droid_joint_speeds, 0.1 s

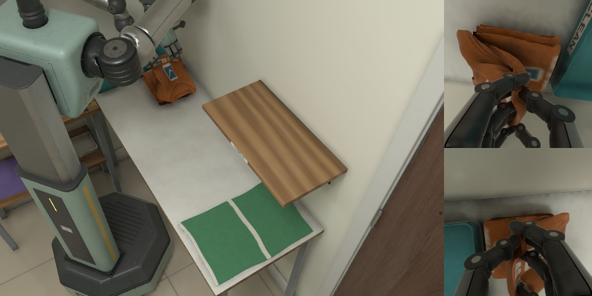R joints 99 12 -123 85 -68 -2 -69, 595 -132 920, 17 -21 -96, -62 -78 6, 1, tips 0 -5 144, 23 -3 144, 0 14 148, -23 1 145. L joints 89 12 -110 99 -53 -17 46, 518 -68 914, 25 -27 -93, 61 79 -7, 4, tips 0 9 144, 23 6 143, 0 -13 147, -23 -2 146. Torso joints 802. Base. Camera -722 -837 2130, 59 21 -78, 35 -94 1

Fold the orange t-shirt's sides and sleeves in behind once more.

[0.09, 0.25, 0.11, 0.34, -0.04, -0.14, 0.07, 1.00, 0.000, 0.000, 0.000, 0.000, 0.000, 0.000, 0.000, 0.000, 0.000, 0.000, 0.000, 0.000, 0.09, -0.14, 0.06, 0.06, -0.17, -0.02, 0.20, 1.00, 0.000, 0.000, 0.000, 0.000, 0.000, 0.000, 0.000, 0.000, 0.000, 0.000, 0.000, 0.000, 0.014, 0.000, 0.000, 0.00]
